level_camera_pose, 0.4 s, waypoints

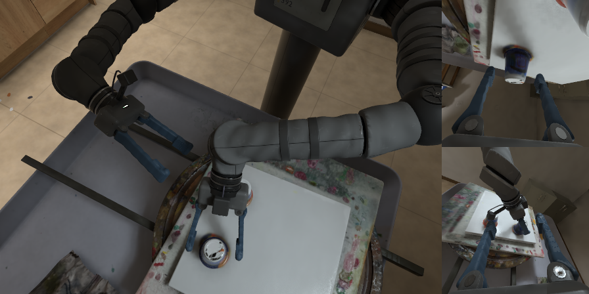R -81 515 227, 77 32 -55, -32 -54 -77, 96. L 6 647 70, -11 73 -67, 99 0 -16, 96. Camera 887, 3 90 44, 100 -3 0
R480629307577532445468446423096 L501662267489573433599500484096

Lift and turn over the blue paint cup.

L501663266488573433599500483096
